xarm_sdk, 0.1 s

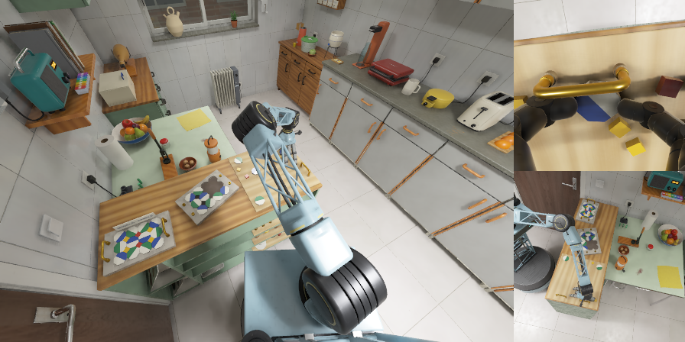R 860 -15 24, 0 0 -100, -97 -26 0, 43, tips 0 -36 158, 30 113 166, 0 30 160, -30 110 168. Base. Camera 16 200 907, 62 -3 -79, -4 -100 0
arm.set_servo_cartesian([859.8, -14.9, 23.9, 179.9, 0.1, -75.0])
arm.set_gripper_position(240)
arm.move_thumb(0.0, -36.4, 158.5)
arm.move_index(30.3, 113.5, 166.3)
arm.move_middle(0.0, 30.0, 160.0)
arm.move_ring(-30.3, 110.0, 167.9)
base.move(0.0, 0.0, 0.0)

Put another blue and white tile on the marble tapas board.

arm.set_servo_cartesian([856.3, -8.6, 38.7, 180.4, -0.1, -73.0])
arm.set_gripper_position(157)
arm.move_thumb(0.0, -34.4, 158.3)
arm.move_index(30.3, 113.3, 166.5)
arm.move_middle(0.0, 26.0, 159.0)
arm.move_ring(-30.3, 107.7, 169.3)
base.move(0.1, 0.0, 0.0)
